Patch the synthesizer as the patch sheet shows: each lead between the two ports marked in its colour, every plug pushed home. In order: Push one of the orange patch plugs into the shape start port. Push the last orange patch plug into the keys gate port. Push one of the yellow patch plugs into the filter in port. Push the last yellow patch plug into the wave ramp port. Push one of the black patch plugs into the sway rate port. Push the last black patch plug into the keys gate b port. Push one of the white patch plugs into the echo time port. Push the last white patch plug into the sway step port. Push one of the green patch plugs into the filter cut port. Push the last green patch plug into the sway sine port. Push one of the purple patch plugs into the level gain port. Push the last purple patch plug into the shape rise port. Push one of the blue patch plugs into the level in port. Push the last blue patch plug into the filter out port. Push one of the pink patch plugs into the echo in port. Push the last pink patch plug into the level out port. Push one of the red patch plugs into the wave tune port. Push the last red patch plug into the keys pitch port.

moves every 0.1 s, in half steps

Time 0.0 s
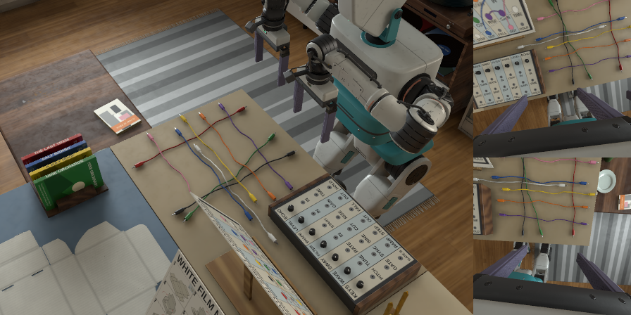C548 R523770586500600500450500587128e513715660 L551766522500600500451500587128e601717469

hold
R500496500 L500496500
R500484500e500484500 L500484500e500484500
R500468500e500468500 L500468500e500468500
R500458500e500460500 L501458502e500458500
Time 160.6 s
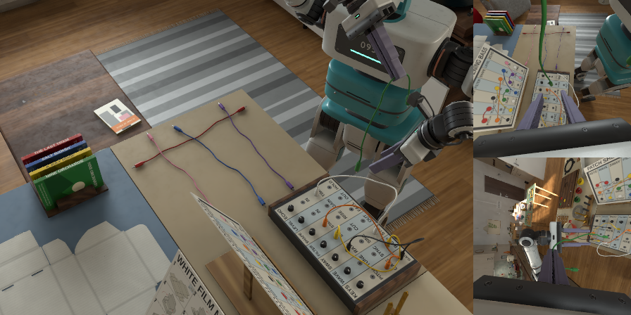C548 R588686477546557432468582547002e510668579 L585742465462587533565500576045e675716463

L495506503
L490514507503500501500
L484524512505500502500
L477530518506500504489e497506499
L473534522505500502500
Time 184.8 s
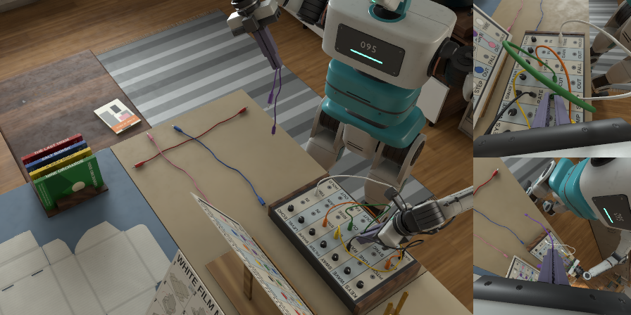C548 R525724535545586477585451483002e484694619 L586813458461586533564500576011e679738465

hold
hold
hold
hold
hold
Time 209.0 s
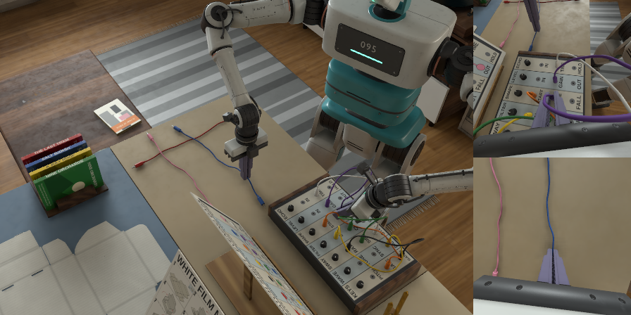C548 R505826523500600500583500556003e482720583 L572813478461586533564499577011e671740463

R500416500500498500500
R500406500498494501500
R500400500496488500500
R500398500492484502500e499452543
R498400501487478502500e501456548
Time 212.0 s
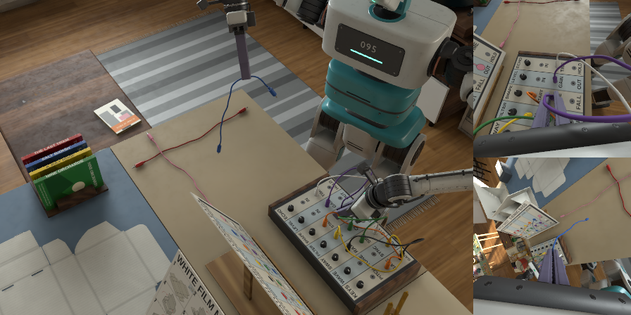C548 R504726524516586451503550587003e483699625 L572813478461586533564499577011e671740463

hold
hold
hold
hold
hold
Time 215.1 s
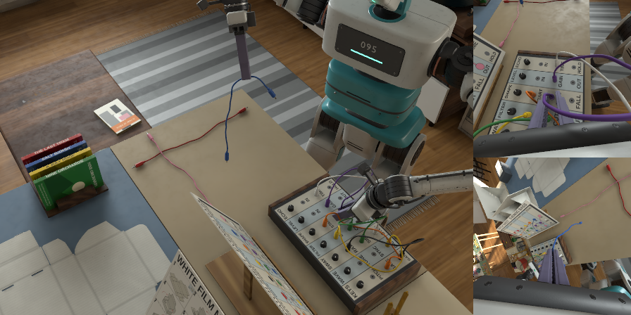C548 R504726524516586451503550587003e483699625 L572814478461586533564499577019e672740463

R504494498500498500500 L501486497
R508486494498496501500 L503474496
R517476489496494502500 L506450495
R524466486494492501500 L509428491
R530456483494490501500 L508412494
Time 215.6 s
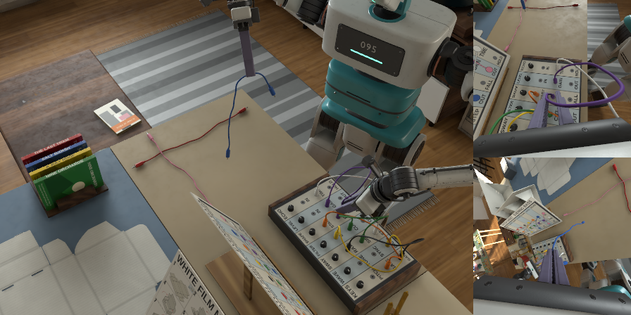C548 R508721522517584449499552586003e484696623 L573803477461586533564500577019e674737463

R535450481494488501500 L504406498
R540446476492486502500 L500402500e497458495
R545440474489484501500e511468472 L498400501e493460495
R554436469489482501500e515464466 L500400500e491466495
R560434464487482502500e517462458 L500400500502502499526e487466495
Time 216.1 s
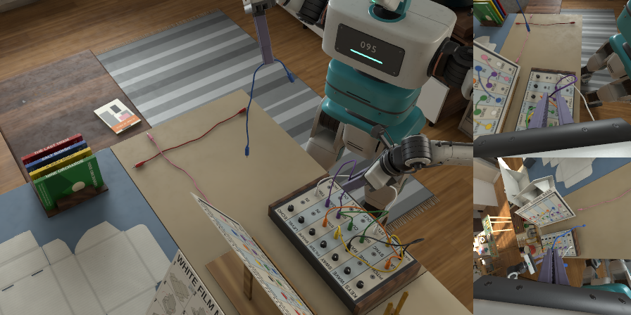C548 R520705515524581446486558580003e486688614 L574775476461586532564500577019e674726462

R568434461487482502500 L496402500
R571436459487480502500 L487404502500506500500
R575444457488482503500 L470412501500516500500
R577450456489482501500 L451422499500524500500
R575456457489484501500e530468452 L444438498500528500500
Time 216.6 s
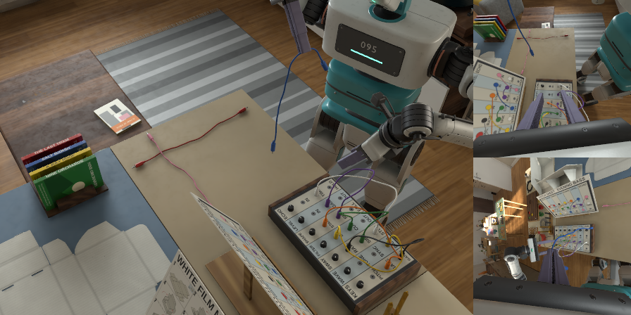C548 R540688503532576443470565570003e493678599 L567749476465586537572499569045e661717459

R571464459489486501500e532470456 L445454500498526501500
R565470464491488500500e527478460 L461470501498520501500
R554474469493488499500e524484466 L476482501498512501500
R543480475494490501500e520488472 L488494499
R537486480494494501500
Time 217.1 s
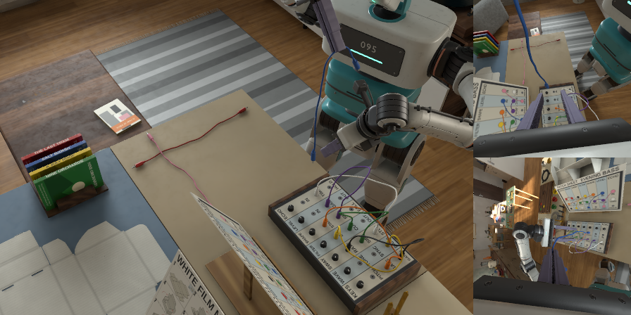C548 R557680494538572442462569561003e501672589 L558742476472586542582500557045e645713459

R530490483496496500500 L500500500500500500500
R524494486498496501500
R515496490
R508498494497498499500
R504498498 L500500500
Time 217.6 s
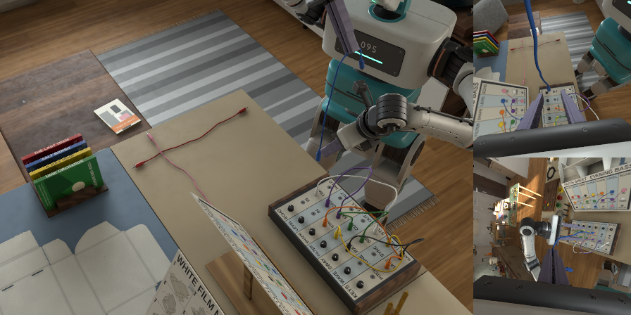C548 R562678491540571442460571559003e503671585 L558742476472586542582500557045e645713459

R500500500500500500500
hold
hold
hold
hold
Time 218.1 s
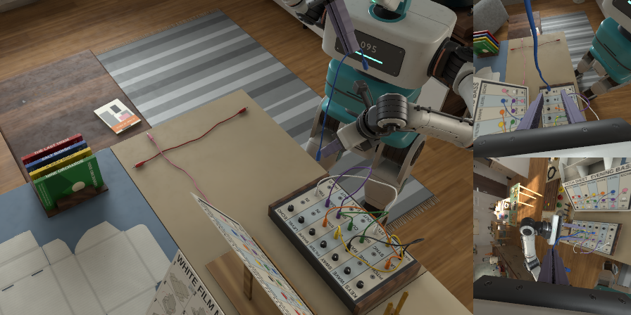C548 R563678490540571442460571558003e504671585 L558742476472586542582500557045e645713459

hold
hold
L497506499
L494514501498500501500
L487524506496500500500
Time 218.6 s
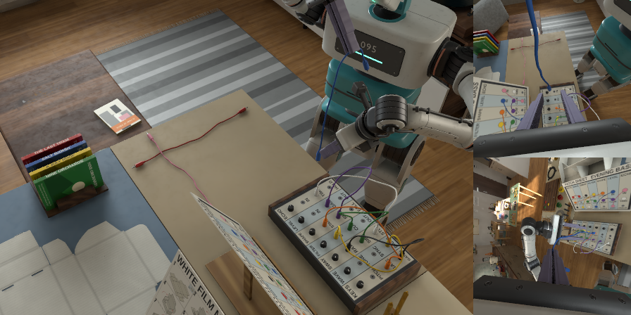C548 R563678490540571442460571558003e504671585 L557743476472587541582500557045e645713459

L482532509496500500489
L478538515e491508500
L479536517497500499500
L482528518
L486520518
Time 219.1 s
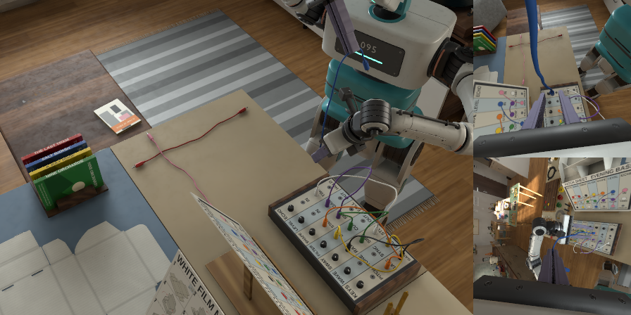C548 R563678490540571442460571558003e504671585 L552752480472588539583501556034e642716459

L493512512
L496506506
hold
L498502501
L500500500500500500466
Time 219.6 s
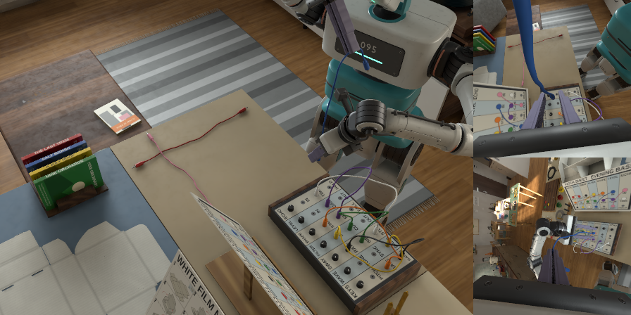C548 R563678491540571442460571558003e504671585 L551754482472588538582501557034e641717459

L500500500
hold
hold
hold
hold
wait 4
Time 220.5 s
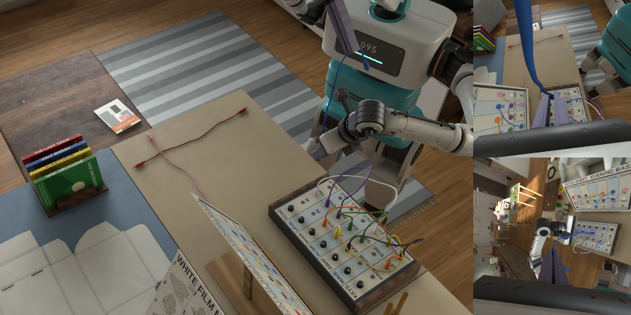C548 R563678490540571442460571558003e504671585 L551754482472588538582501557011e641717459

R500510500
R500524500 L502500499
R500546500 L508508498503500501500
R498566501 L516522497
R500582500e471526514 L518550496504500500500
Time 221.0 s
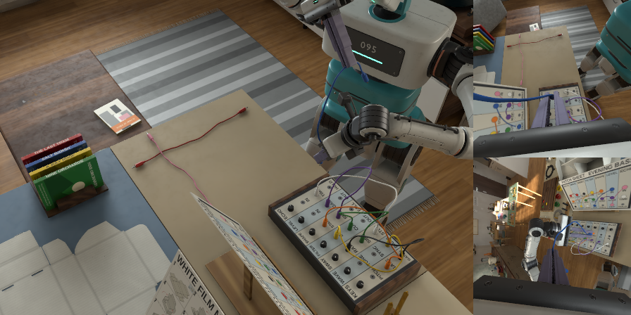C548 R563688491540570441460571558003e499675586 L553756482472587539582501557011e644718459

R500590500e471526514 L515576495504500500500
R500594500e471530510 L510592497
R498596501e475532508 L504602498
R498594501e478530506 L500606500
R500592500e481528502 L499604498
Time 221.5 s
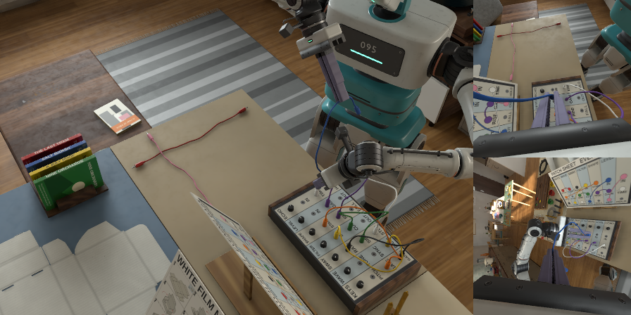C548 R562717490540570441460571558003e492683589 L555785481472587542583500556011e648731459

R501594502e482528500 L499602498
R501594502e486526498 L500596500
R500584500 L500574500
R500572500 L500552500
R500550500 L500532500
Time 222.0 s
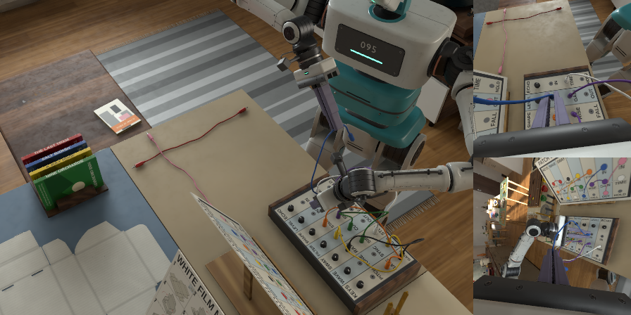C548 R563740491540571442460571558003e488690588 L555806481472587541582500557011e648741460

R501530502 L500516500
R499514503 L500506500
R498504501
hold
hold
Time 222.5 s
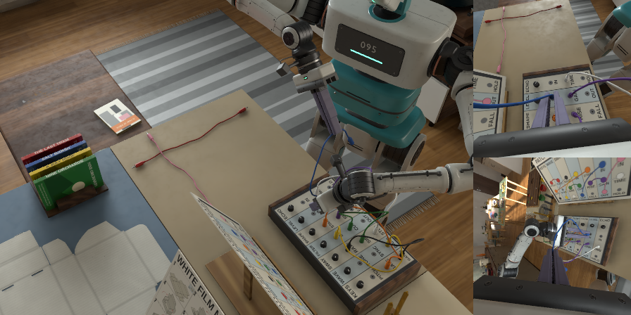C548 R562742491540571442460571558003e488691588 L555807481472587541582500557011e648742461

L500502500
L498504501
L497510499
L497512499
L500514500
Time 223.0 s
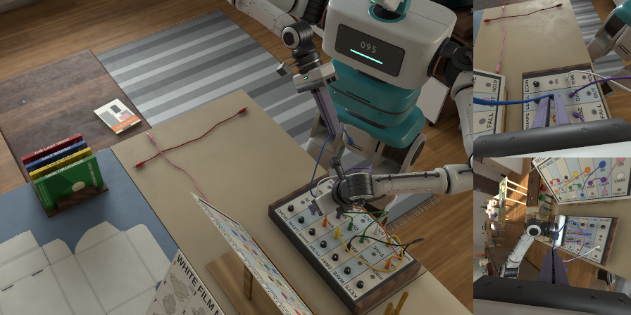C548 R563742491540571442460571558003e488691588 L554810481472587541582500557011e648743461

L500514500
L500510500
L500508500
hold
hold
L500508500
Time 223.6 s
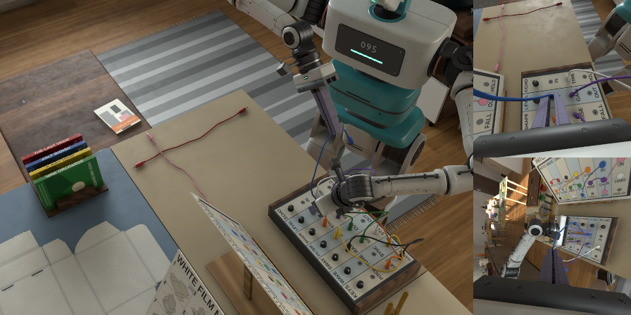C548 R563742491540571442460571558003e488691588 L554811481472587541582500557011e648744461

L500514500
L500520500
L500522500e498502501
L500524500
L500524500
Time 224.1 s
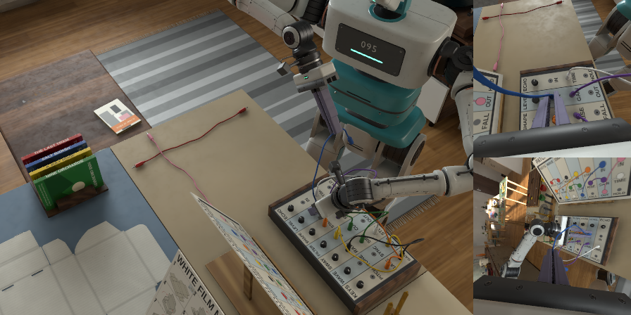C548 R563742491540571441460571558003e488691588 L554813481471586542582500557011e647744461

hold
R499500498
L500510500
L500504500
hold
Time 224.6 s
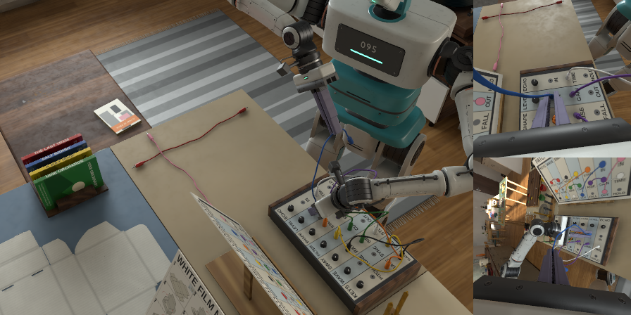C548 R563742491540571442460571558003e488691588 L554813481472586541582500557011e647744461

hold
L500502500500500500510
L500502500500500500508
hold
hold
hold
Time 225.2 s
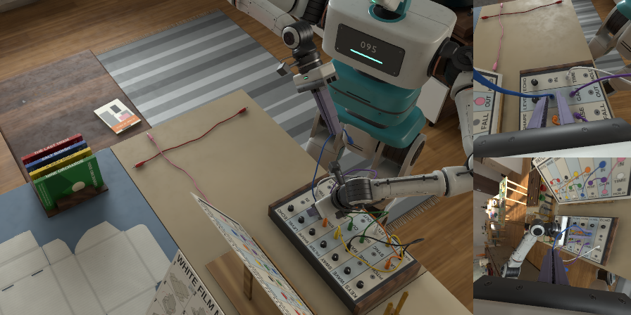C548 R563742491540571442460571558003e488691588 L554814481472586542582500557021e647744461

L500500500
L500498500
L503488496
L504474494
L505450491
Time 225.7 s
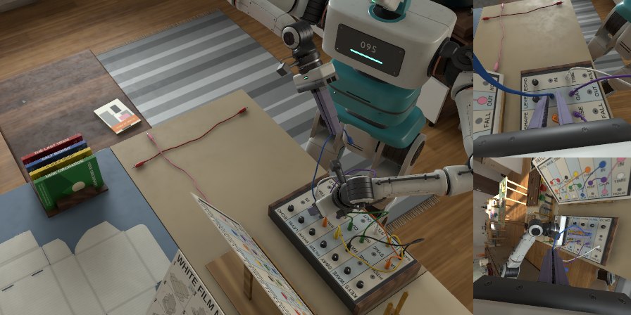C548 R563742491540571442460571558003e488691588 L555811481471586541582500557019e648743461

L506428490
L505412493e507460492
L504402498e503452492
L503398496e499456494
L504400494e496458495
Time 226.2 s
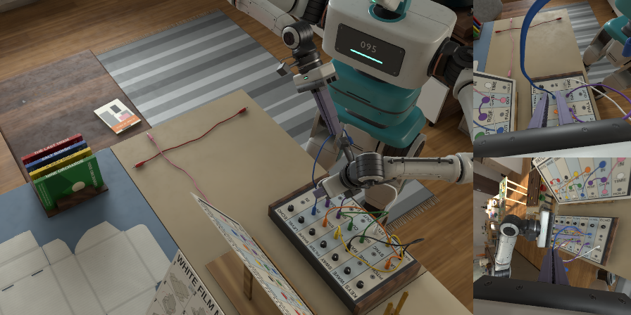C548 R563742491540571442460571558003e488691588 L556786479471587541582500557019e650732459

L509402487e498456496
L516402483502500499526e503454496
L529408490505498491500
L538418501510494484500
L543440519515492477500
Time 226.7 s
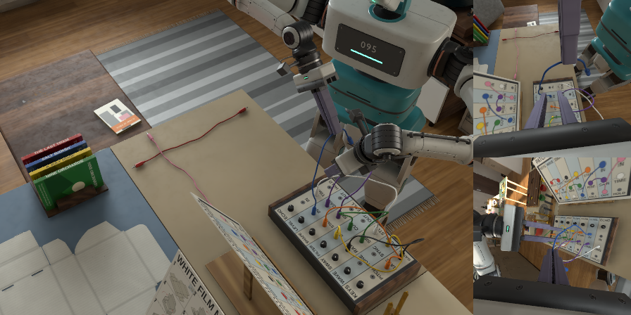C548 R563742491540571442460571558003e488691588 L561762476474587543581495558027e651720459

L544458532517490472500
L543470539516490470500
L544476541516492470500
L541478538517492472500
L534482534515492475500e498488501
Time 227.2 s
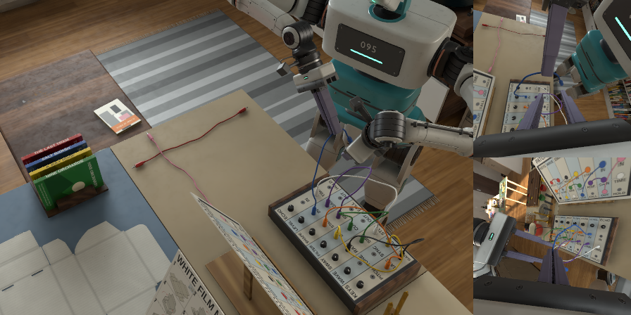C548 R563742491540571442460571558003e488691588 L573751485493583555570466562045e650717459

L526488525511494481500
L516492514506496490500
L507496505
L501498502502500499500
hold
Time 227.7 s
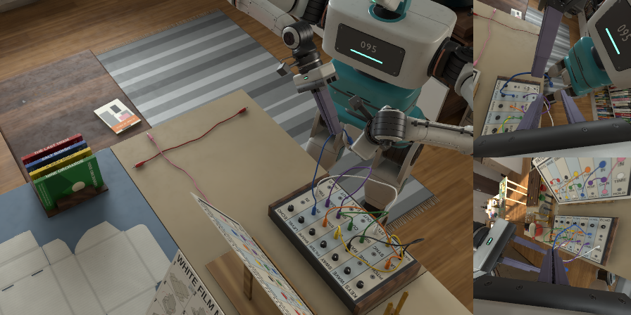C548 R563742491540571442460571558003e488691588 L578749490500580560563454562045e650715459

hold
L500506504
L498512510
L495520518499502498500
L493528528497502499489
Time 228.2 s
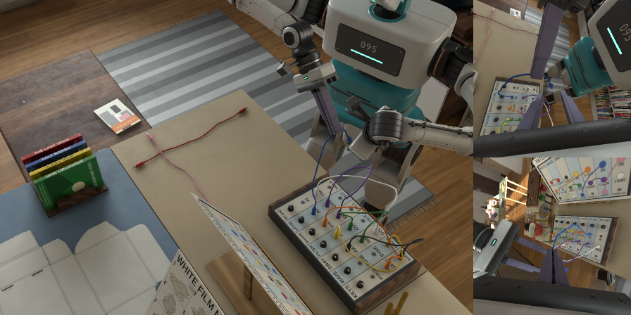C548 R563742491540571442460571558003e488691588 L578751493501580560563453562045e650716459

L492532533497500499500
L492530533
L490526529
L491520522
L494512514
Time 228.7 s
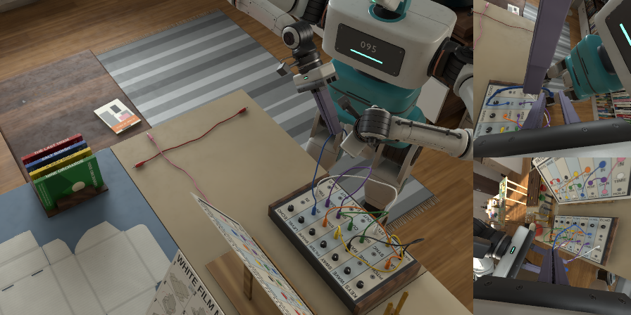C548 R563742491540571442460571558003e488691588 L575759501501581559563453562034e648720459

L497506508
hold
hold
L500500500500500500466
hold
hold
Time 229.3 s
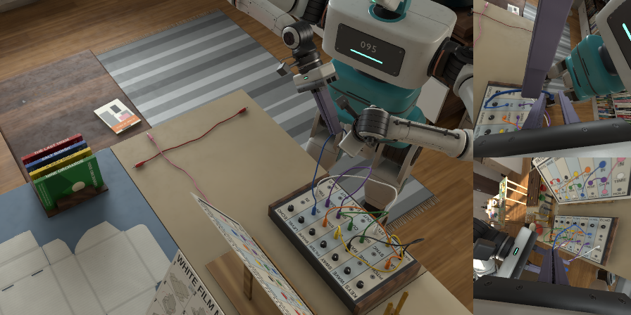C548 R563742491540571442460571558003e488691588 L575760502501581559563453562023e648720459

hold
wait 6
R500500500500500500523
hold
hold
hold
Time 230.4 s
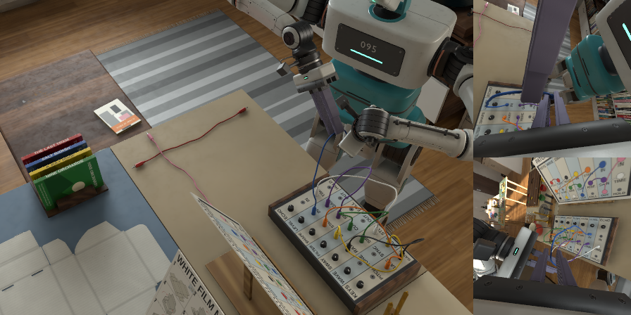C548 R563742491540571442460571558026e488691588 L575760502501581559563453562011e648720459

hold
hold
R497496504
R493486508
R486468518 L503498496498500501500
R477448531 L505498488495500504500
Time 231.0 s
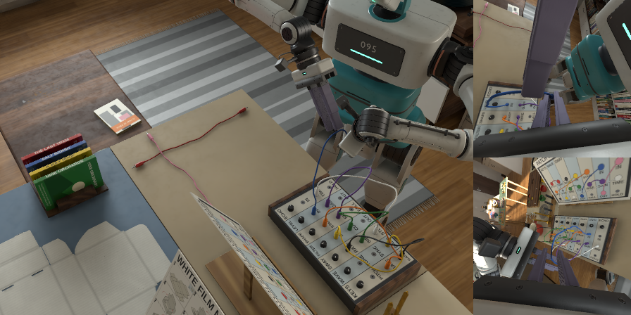C548 R561739493540571441460571558026e487691591 L575760502501581559563454562011e648720459

R461452534504508500500 L515498475493498512500e536492500
R442474528513520498500 L525498459487496520500e563492503
R434500519516528497500 L531498445483494524500e579498506
R435524507518530496500 L535496439482494527500e593506513
R436536502518532496500 L537496435482494527500e596506520
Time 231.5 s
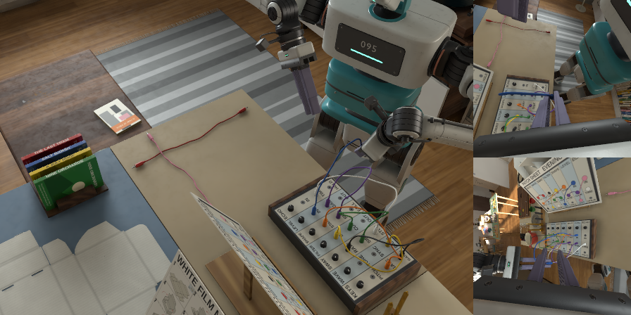C548 R546734499531576443474565572026e485690601 L582759490482586548567475570011e667719460

R437538499519532498500 L537498433480492528500
R440538500519532498500e504492500 L534518441482494527500
R440540500517530498500e504492498 L526552454485496520500
R440540500517530498500e503494496 L516580470491496513500
R438540501519532498500 L505596488
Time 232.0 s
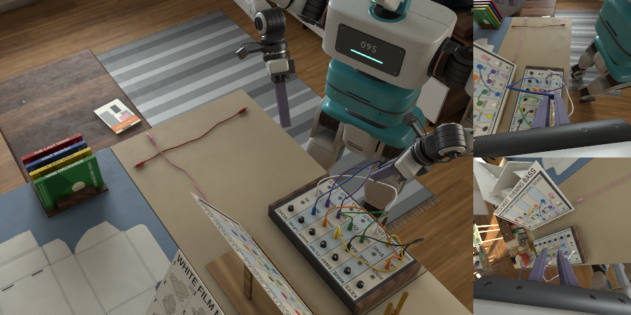C548 R529745499517585449500551586026e486690602 L590769475462586533566500575011e688724468

R438540501519532498500 L501602497
R438542501516532497500 L500602500
R441544502516532497500 L500600500
R442546504519530498500 L500598500
R442546504519530498491 L500582500
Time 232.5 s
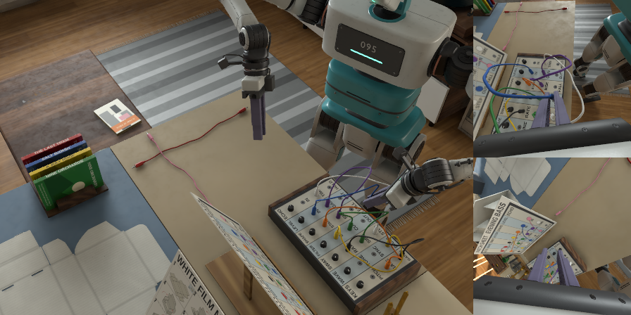C548 R513756500507591460526537589026e486691598 L590795475461586533566500575011e689732469

R441546502517532498500 L499558498e495510498
R442548504517532498500 L501538497
R442550504516532497500 L502522499
R442554504516530497500e503510470 L501512502
R442556504517530498500
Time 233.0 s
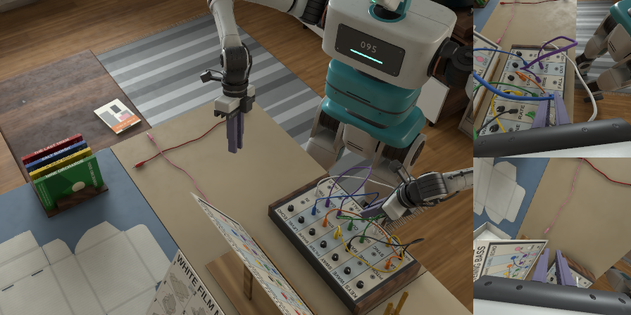C548 R495771501501597477556519581017e486694590 L590808475461586533565501576011e688734469

R444558503517532498500
R444564503518532496500
R444572503516530497500
R449584505515528499500
R457590503513524500500
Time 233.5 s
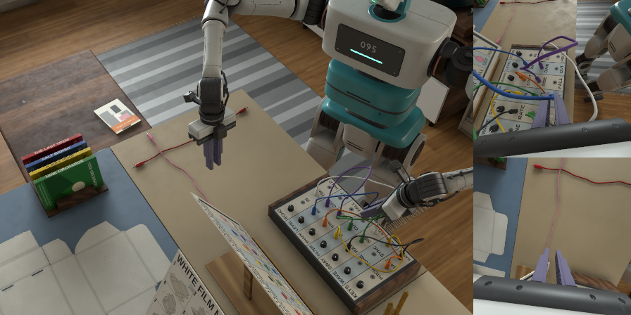C548 R481788502499600492576505565017e487703578 L590808475461586533565501576011e688734469

R465594501509518500500
R476594501506512499500
R487588500503508501500
R494570501501504502500e501546488
R497546499e500534496
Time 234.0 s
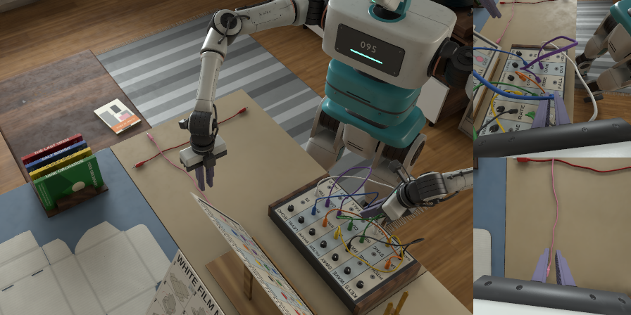C548 R474814502500600500584500554017e488719570 L590808475461586533565501576011e688734469

R500524500
R500508500
hold
hold
L498502501
L498506501
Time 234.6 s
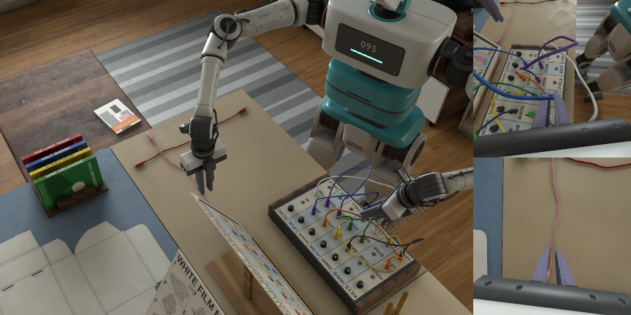C548 R474818502500600500584500554017e488721570 L590808475461586533565501576011e688734469

L498510501
L500512500
L499514498
L499512498
L500510500
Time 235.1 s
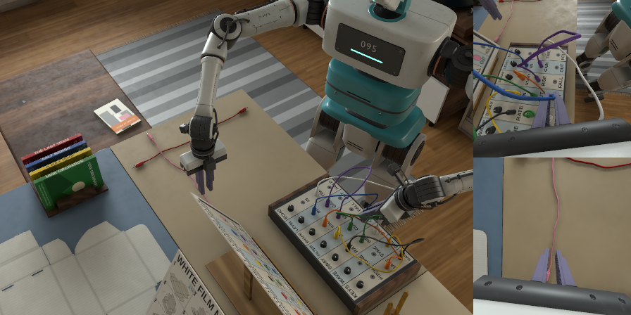C548 R474818502500600500584500554017e488721570 L590811475461586533566501575011e687735469

L500508500
hold
L500506500
hold
hold
L500508500
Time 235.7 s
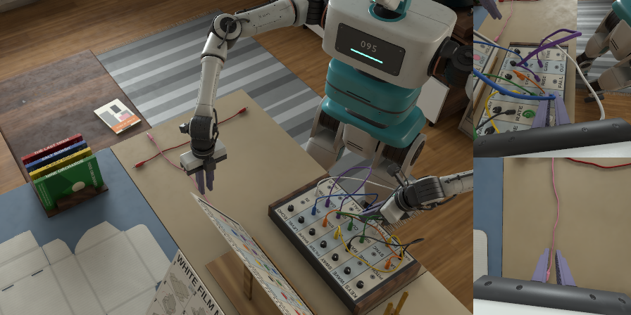C548 R474818502499600500584500554017e488721570 L590811475461586533566501576011e687736469

R500502500 L500512500
R500510500 L500518500
R498520501 L500522500
R497536504 L500524500
R497548504 L500522500
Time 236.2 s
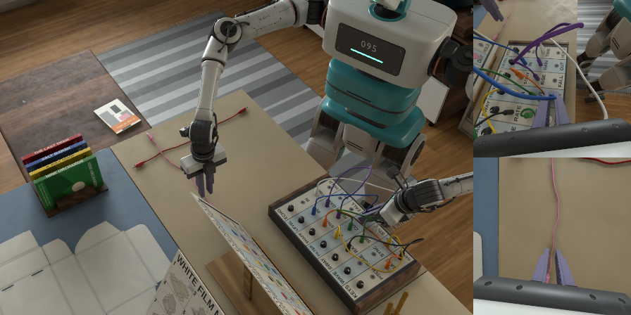C548 R474824503500600500584500554017e488724569 L590814475461586533566501576011e687736469

R498544501
R497532499
R499522498 L500512500
R499512498 L500504500
R500506500
